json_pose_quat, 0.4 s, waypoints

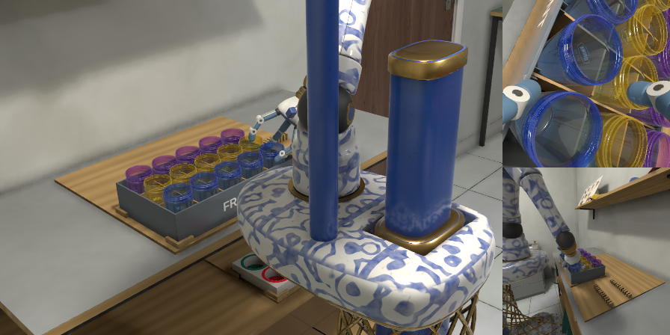R 382 -146 129, 34 59 -73, 93 -12 34, 83, tips 0 -51 147, 41 23 147, -45 26 147. Base. Camera -713 924 803, 66 -61 -43, -70 -72 -5
{"arm": {"position": [0.382, -0.146, 0.129], "rotation": [0.096, -0.660, -0.655, -0.356], "gripper": 0.083, "thumb": [0.000, -0.051, 0.147], "index": [0.041, 0.023, 0.147], "middle": [-0.045, 0.026, 0.147]}, "base": [0.000, 0.000, 0.000]}

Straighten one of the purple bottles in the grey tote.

{"arm": {"position": [0.378, -0.143, 0.176], "gripper": 0.082, "thumb": [0.000, -0.049, 0.146], "index": [0.043, 0.024, 0.147], "middle": [-0.042, 0.025, 0.146]}}
